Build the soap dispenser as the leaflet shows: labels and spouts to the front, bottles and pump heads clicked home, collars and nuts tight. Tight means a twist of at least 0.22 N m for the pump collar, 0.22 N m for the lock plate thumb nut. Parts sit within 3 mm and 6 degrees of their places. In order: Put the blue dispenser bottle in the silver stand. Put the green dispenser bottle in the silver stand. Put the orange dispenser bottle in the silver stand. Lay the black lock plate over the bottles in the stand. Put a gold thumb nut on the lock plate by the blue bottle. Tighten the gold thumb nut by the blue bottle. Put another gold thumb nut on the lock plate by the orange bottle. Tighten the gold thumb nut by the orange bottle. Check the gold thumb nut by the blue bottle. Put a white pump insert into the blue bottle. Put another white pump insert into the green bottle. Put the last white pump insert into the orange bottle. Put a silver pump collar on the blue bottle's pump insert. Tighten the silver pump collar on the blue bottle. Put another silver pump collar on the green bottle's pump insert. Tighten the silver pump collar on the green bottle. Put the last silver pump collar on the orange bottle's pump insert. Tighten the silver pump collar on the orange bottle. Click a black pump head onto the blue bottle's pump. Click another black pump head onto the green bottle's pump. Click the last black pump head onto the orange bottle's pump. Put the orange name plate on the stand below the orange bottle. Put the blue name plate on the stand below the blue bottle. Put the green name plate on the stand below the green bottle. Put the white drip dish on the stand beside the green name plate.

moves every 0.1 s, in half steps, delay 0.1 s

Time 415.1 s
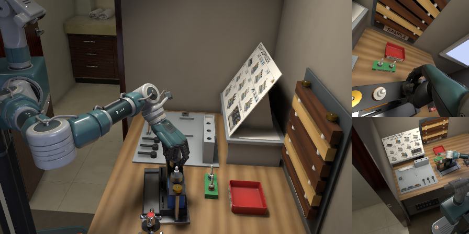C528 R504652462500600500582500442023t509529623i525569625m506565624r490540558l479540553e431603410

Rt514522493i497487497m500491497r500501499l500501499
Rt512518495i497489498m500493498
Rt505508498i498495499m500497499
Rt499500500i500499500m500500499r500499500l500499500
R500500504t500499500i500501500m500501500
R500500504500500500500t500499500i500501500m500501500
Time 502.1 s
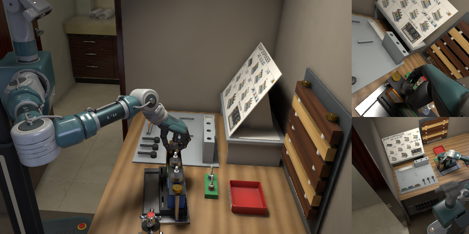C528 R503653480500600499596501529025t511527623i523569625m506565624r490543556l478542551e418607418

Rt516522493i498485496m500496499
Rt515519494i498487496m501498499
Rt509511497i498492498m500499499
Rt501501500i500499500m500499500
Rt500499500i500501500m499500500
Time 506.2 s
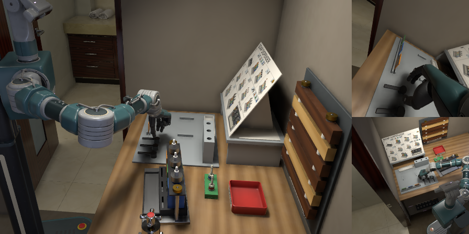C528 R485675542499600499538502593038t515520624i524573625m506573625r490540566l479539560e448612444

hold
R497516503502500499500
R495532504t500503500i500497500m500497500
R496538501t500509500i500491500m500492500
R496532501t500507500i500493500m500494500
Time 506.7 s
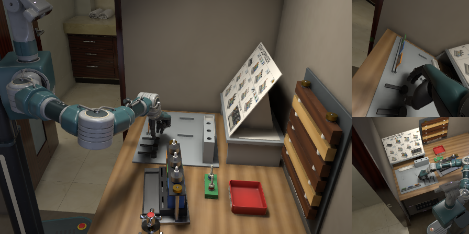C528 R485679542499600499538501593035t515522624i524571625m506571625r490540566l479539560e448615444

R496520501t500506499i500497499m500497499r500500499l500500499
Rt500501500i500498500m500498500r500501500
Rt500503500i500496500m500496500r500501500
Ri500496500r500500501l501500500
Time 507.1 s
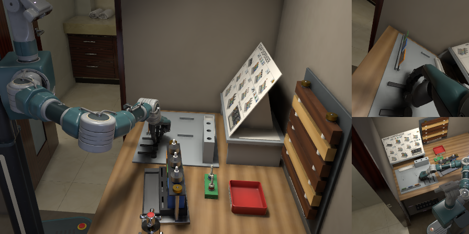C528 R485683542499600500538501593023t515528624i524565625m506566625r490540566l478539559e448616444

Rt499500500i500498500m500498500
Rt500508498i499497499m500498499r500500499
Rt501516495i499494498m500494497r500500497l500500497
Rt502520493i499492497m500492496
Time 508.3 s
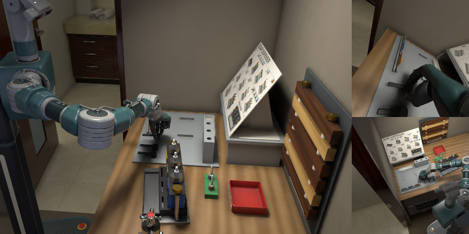C528 R485676541500600499538501593017t515531624i523563625m506564625r491540559l479540553e447612442

R512426436500498500500
R513422420500496500500r499501499l500501499
R515420415
R516420413498496501500
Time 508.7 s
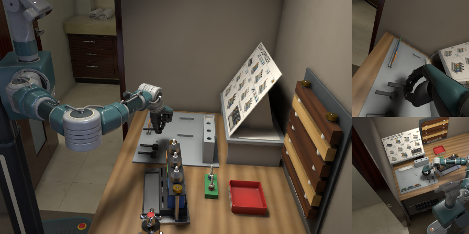C528 R488662529500600500536500593017t515531624i523563625m506564625r490541557l479541552e440609435

R517422410498496501500r500501499e459482466
R517424408500496500500e461482470
R517426408
R517428408498496501500
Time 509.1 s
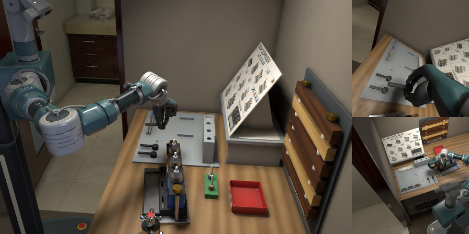C528 R492645509500600500533500594017t515531624i523563625m506564625r490542556l478542551e430605426

R518432406498496501500
R518446406500496500500
R517464404
R519486397498496501500
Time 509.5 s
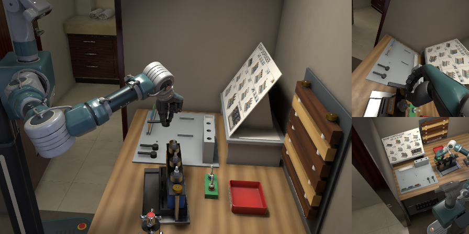C528 R497630485500600500530500595017t515531624i523563625m506564625r490542556l478542551e424604422

R522502389498496501500e486498492
R523512386498496501500
R521516387497496499500
R519522397498496501500
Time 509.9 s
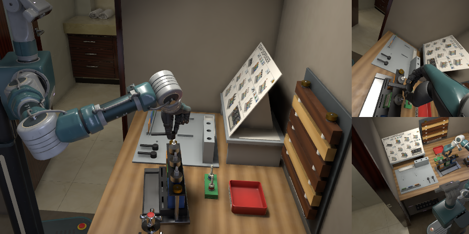C528 R501631464499600500528500596017t515531624i523563625m506564625r490542556l478542551e422604421

R516524413500496500500
R510528443
R504530471
R498520490
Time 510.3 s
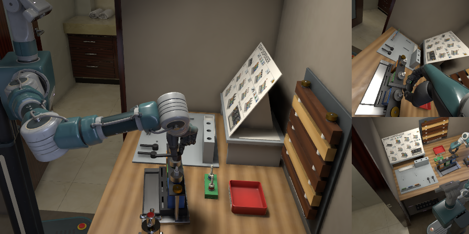C528 R505637444499600500525500597017t515531624i523563625m506564625r490542556l478542551e423606422

R497506499497500499500
hold
hold
hold
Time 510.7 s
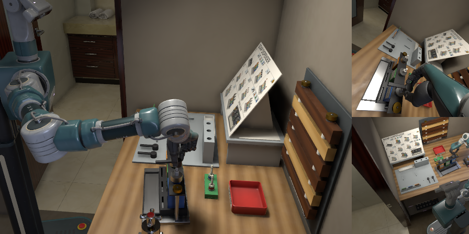C528 R506639443500600499525501597017t515531624i523563625m506564625r490542556l478542551e423607421

hold
R494504502500504500500
R494510502500506500500
R494510502500506500500
R496508501
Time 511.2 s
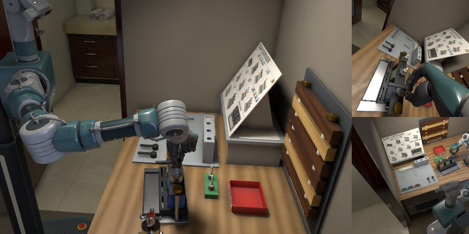C528 R505640443499600499527501596017t515531624i523563625m506564625r490542556l478542551e422607421

R496508501
R496508501
R496508501
hold
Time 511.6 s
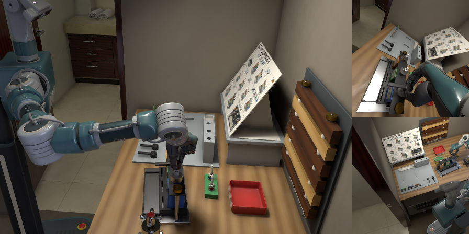C528 R505642443500600500529500596017t515531624i523563625m506563624r490542556l478542551e421608420

hold
Rt502522492i499488496m500489496
Rt504535484i498481493m500483493
Rt505541479i497478491m499480490
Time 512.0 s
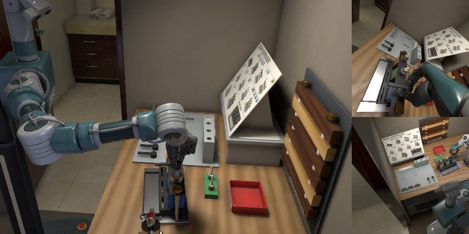C528 R505642443500600500529500596017t515531624i524562625m506563624r490542556l478542551e421608420

R498506501m499479490
R498510501t506539480i495481492r500501500
R499514503t505536483i495483493m500480491
R496520501t505532486i495485494m498483493
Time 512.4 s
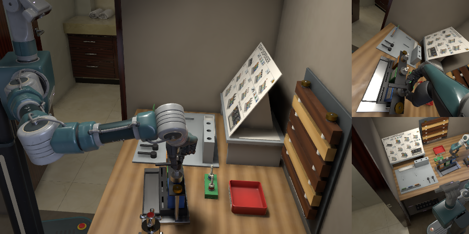C528 R505642443500600500529500596015t514532623i526560625m507564625r490543556l478542551e422608420

R498524501t505529488i497486495m499485494
R500528500t505526490i498487496m501487495
R500530500t504525490i498488496
Rt504524491i497489496m500488495
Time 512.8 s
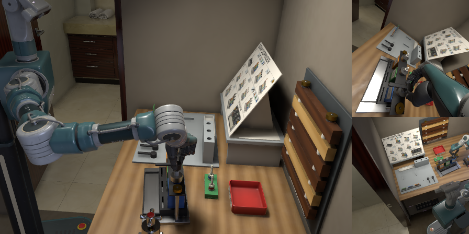C528 R505643443501600500529500596016t514532623i525561625m505563624r490543556l478542551e421608420

hold
Rt504528489i497487495m501486495
Rt505532486i497484494m500484494
R498518501
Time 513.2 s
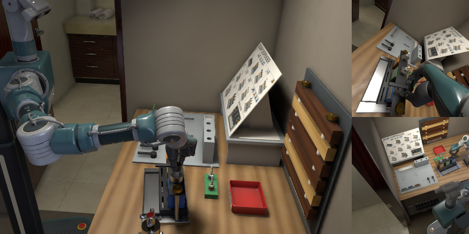C528 R505644444501600500529500596016t515531623i524561625m506563624r490543556l478542551e421609420

R498508501t504529488i498486495m500486495
R498496501t504526491i498488496m501488496
R498494501t503523491i498489496
Rt503522492i497490496m500488495
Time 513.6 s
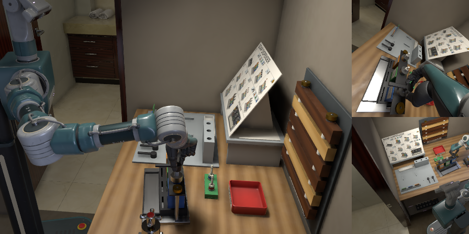C528 R505643443500600500529500596016t515532623i525561625m505564625r490543556l478542551e422608420

Rt502520493m500488495
Rm500489495
R497496503t502519494i498490497
Rm500490496
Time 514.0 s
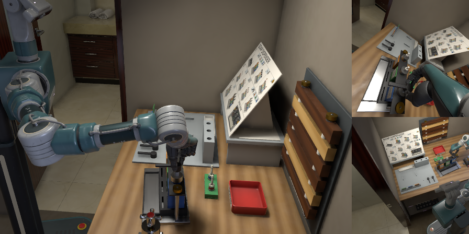C528 R505643443499600500529501596016t515531624i524562625m505564625r490543556l478542551e421608420

hold
Rt501510497i499495498m500495498
Rt500500499i500500499m500499500
Rt500499500i500501500m500501500
Rt500498500i500501500m500501500
Rt500498500i499502500m500502499
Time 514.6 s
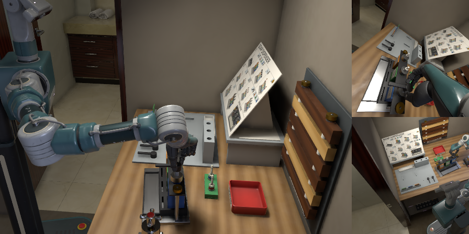C528 R505643443499600500529501596020t515530624i525564625m505565625r490543556l478542551e421608420

Rt500498500i499502500m500502500
Rt500494500i499507500m500507500r500498503l500500502
Rt500494500i500506500m501505500r500499503l500499503
Rm501503500r500498506l501498506
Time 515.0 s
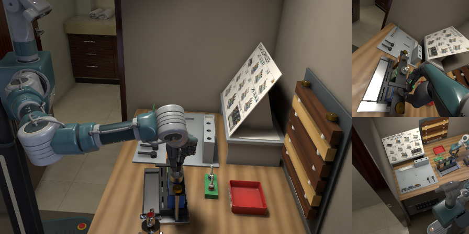C528 R505643443499600500529501596029t515526624i524569625m505570625r490542558l478541552e421608420

Rr500500504
Rr500500504l500500503
Rr500500502l500500502
R497488503t500498500i500502500m500502500r500500502l500500502
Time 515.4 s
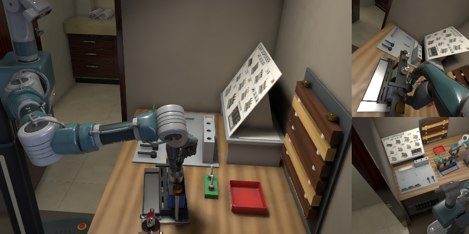C528 R505643443499600500529501596034t515523624i524571625m506572625r490541563l479540557e421608420

R496468506e506486504
R494456517500498500500r500500502
R488456537500496500500r500499501l500499501
R482466565500496500500
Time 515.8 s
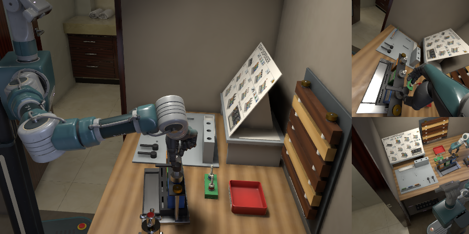C528 R504635447499600500527501596038t514521624i524573625m506574625r490541565l478539559e422606421

R475476593500494500500r500499501
R470484612500492500500
R469492621500492500500e508494505
R470506618500492500500e509492507
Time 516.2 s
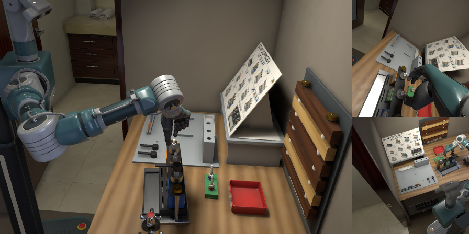C528 R500632466499600499523501597038t514521624i524573625m506574625r490540566l478539560e422606421

R472522611502492499500
R471540605502492499500
R472556601501492502500
R475568597501492502500
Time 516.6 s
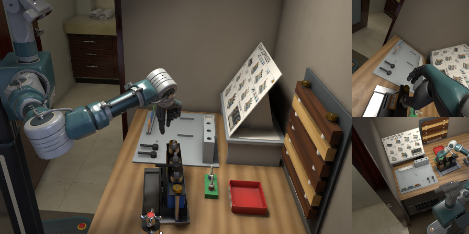C528 R494638490500600499517501599038t514521624i524573625m506574625r490540566l478539560e425605423

R477574597502492499500
R475578593502494499500
R476582588500494500500e533512526
R477582586500494500500
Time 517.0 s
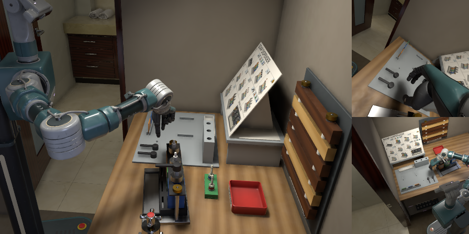C528 R489655510499600499512501599038t514521624i524573625m506574625r490540566l478539560e431609427

R478580583501494497500
R479572570502494499500
R485552551
R490530530
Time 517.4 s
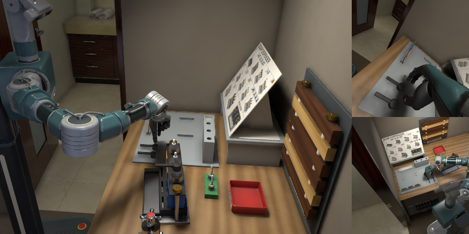C528 R485672527498600500507501600038t514521624i524573625m506574625r490540566l478539560e441613436

R494512513
hold
hold
hold
hold
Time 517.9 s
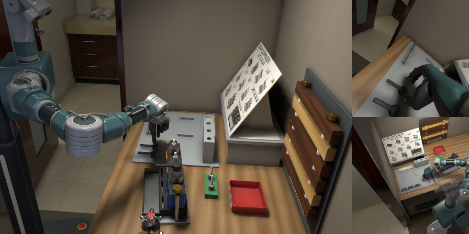C528 R484674529499600500507500600038t514521624i524573625m506574625r490540566l478539560e442614436

hold
R501498502
hold
hold
hold
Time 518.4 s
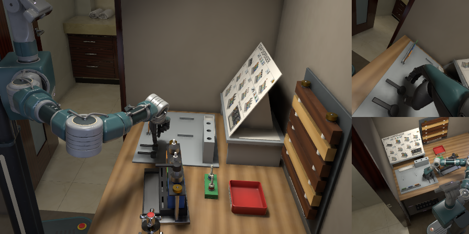C528 R485674529499600500507500600038t514521624i524573625m506574625r490540566l478539560e442614436

R494518500499498498500
R492536501t501501500i500498500m500497500
R494542500t501507500i500492500m500492500
R496534501t500511500i500489500m500488500
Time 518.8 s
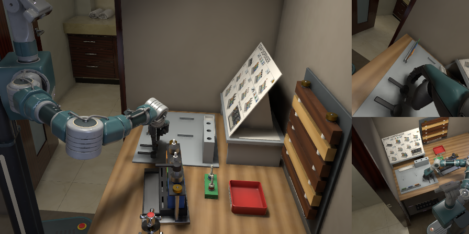C528 R484679528499600500506500600036t515521624i524572625m506572625r490540566l478539560e442616436

R496520501t500510500i500490500m500495500
R498506501t500502500i500495500m500495500
Rt500501500i499500500m500498499
Rt501508497i499497498m500494497r500500498l501501498
Rt501513496i499495498m500494497r500500497
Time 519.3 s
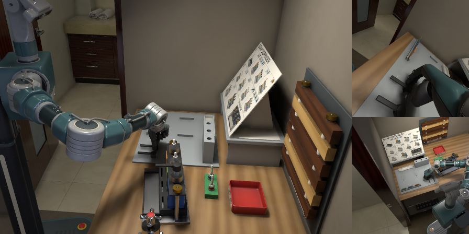C528 R484682528500600500506500600020t515528624i524563626m506564626r490540566l478539560e442618437

Rl501501497
Rt501512497i499494499m499493498r500500497
Rr500500497l500500498
Rr500500497l500500498
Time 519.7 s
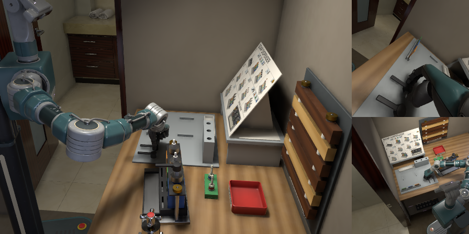C528 R484683528499600500506500600018t515530624i524562625m506563625r490540563l479540557e442618437

Rm500493498r500500497l500500498
hold
R497502503r500501497l500501498
hold
Rt501513496l500501498
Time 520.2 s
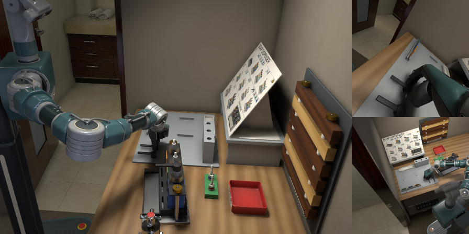C528 R484683529500600500506500600018t515529624i524562625m506562625r491541559l479540553e442618437

Rt501515496i499494498m500493497r499501498l500501498
Rt501517495i499493498m500492497
R496498501t501518494i499492497m500491496
R496490501r500502499e500492500
R496482501t501515496i499494498m500493497e499484498
R498478501t501512497i499496499m500494498e500492500
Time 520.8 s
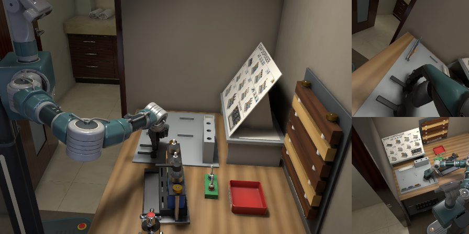C528 R484682528499600500506500600017t515530624i524561625m506563625r490542556l478542551e442617437

R499472498e496496495
R501462491e492486490
R506446476
R512430457498498501500
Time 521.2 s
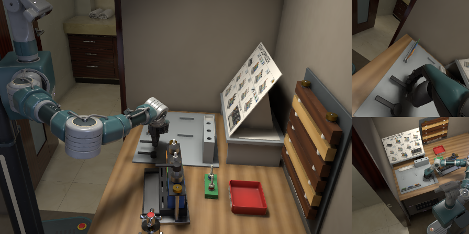C528 R484676527500600500506500600018t515530624i524562625m507563625r490543556l478542551e441614436

R516416440500496500500
R519410431500496500500t501513496i499494498m499493497
R520410428498496501500t501515496m499492497
R520412428498494501500t501517495i499493498m499491496
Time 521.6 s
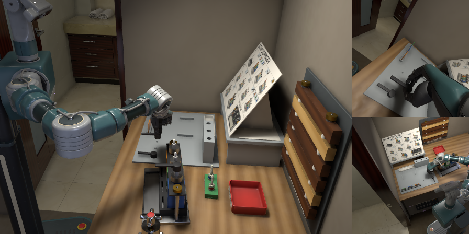C528 R489657513500600500504500600018t515530624i524562625m506563625r490543556l478542551e434609429

R522416423t501518494i499492497m500490496e482474487
R523418419500496500500t501519494i499491497m500489496
R522428417500494500500t501515496i499492498m500490497
R524440416t501518495i498492498m500489496
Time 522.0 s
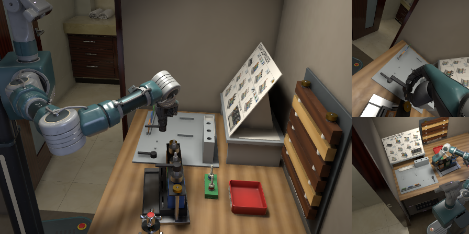C528 R494638496500600500500500600017t515530624i524561625m506563625r490543556l478542551e431605427

R527462413498496501500t501519494
R528486406498494501500
R528506404498494501500e501496502
R524518412498494501500
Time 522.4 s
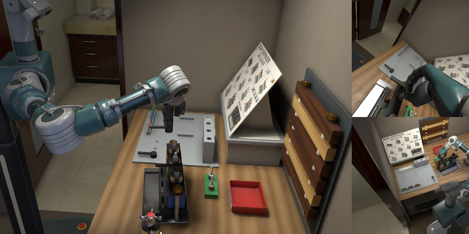C528 R500632478499600500497500600017t515530624i524561625m507563626r490543556l478542551e430604427

R518524433
R511532462
R504526481
R499512496499498498500
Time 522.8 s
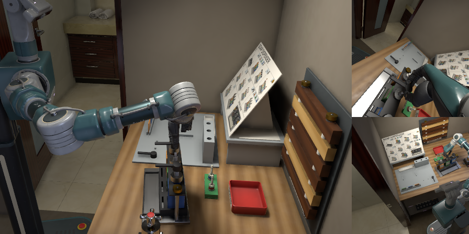C528 R504637463499600500494500600017t515530624i524561625m507563626r490543556l478542551e431605427

R498502501
hold
hold
R495502504499504498500
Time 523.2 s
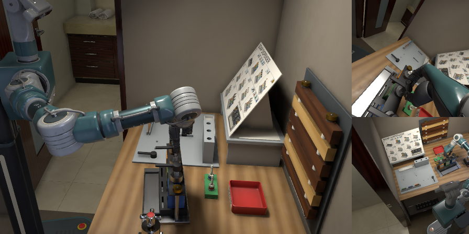C528 R505639462499600499493501600017t515530624i524561625m507563626r490543556l478542551e431606427

R493506503500506496500
R494506502
R496506501
R499508503
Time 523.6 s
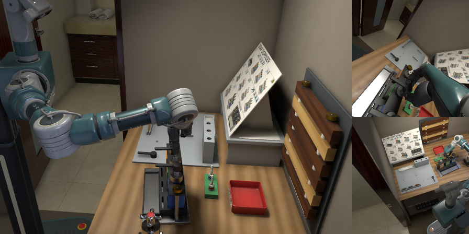C528 R504640462501600500496500600017t515530624i524561625m507563626r490543556l478542551e429606425

R497508503
R496508501
Rt503519494m499489495
hold
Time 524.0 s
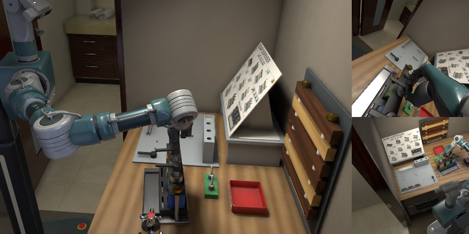C528 R504641463502600500496500600017t514530624i524561625m507563626r490543556l478542551e429607425

hold
R496504501500500500500t503525491i498489496m499487494
Rt503527490i498488496m499486494
Rt503528489m500486494
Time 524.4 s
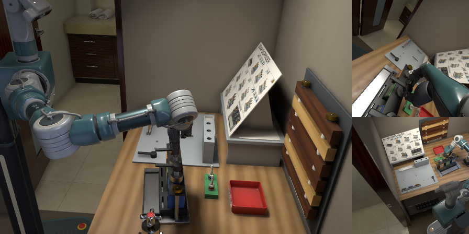C528 R504641463502600500496500600017t515530624i523561625m505562625r490543556l478542551e429607425

R498506501
R498510501
R496514501t503526490
R496518501
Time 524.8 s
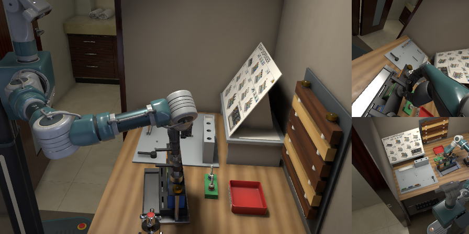C528 R504642463502600500496500600016t515530624i524561625m506562625r490543556l478542551e429607425

R498522501t502524491i498489496m499487494
R498526501t502523492m499487495
R498528501m500488495
R498528501t503526490i498488496m500487495
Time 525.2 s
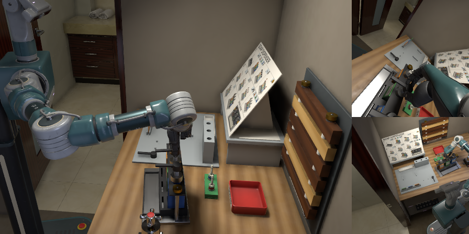C528 R504642463503600501496499600016t515530624i523560625m506561624r490543556l478542551e429607425

Rt503529489i498487495m500486494
Rt503531488i498486495m499485494
Rt504533486i498485494m499484493
R500524500t504532487i498486495m499485494
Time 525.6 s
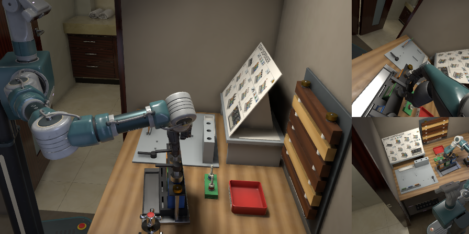C528 R504643463503600501496499600016t515529624i524560625m505561624r490543556l478542551e429607425

R500514500t503528490i498488496m500487495
R498504501t503525491i497490497m501488496
R496494501t502524492i497491497
R497490503t502522492m500488495
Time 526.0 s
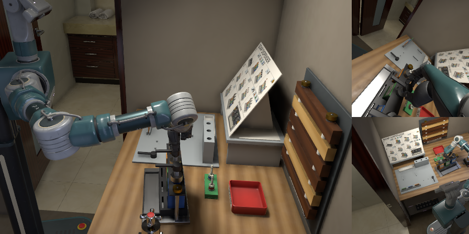C528 R504643462502600500496500600016t516530624i524561625m506562625r490543556l478542551e429607425

Rt501520493
Rt501517495i498492497m500490496
Rt501518494i498491496m500489495
hold
Rt501514496i499493498m500492497
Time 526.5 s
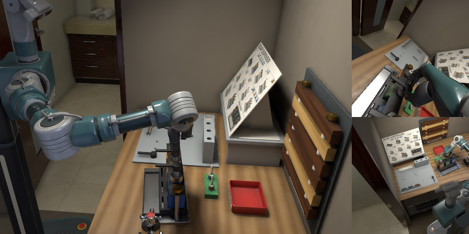C528 R504642463501600500496500600017t515530624i523561625m506562625r490543556l478542551e429607425

R496492501t500505499i500498500m500497499
Rt500499500i500501500m500501500
Rt500499500i500501500m500501500
Rt500498500i500502500m500502500
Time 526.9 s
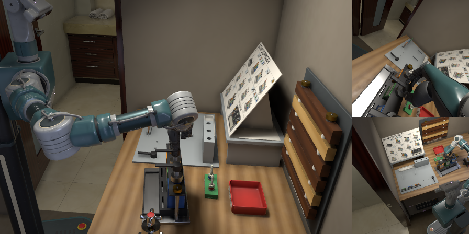C528 R504642463502600500496500600019t516529624i524562626m506563626r490543556l478542551e429607425

Rt500498500i500502500m500502500
Rt500495500i500506500m500506499r500499501l500499501
Rt500495500i500508500m500507499r500499502l500498504
Rr500498506l500499503
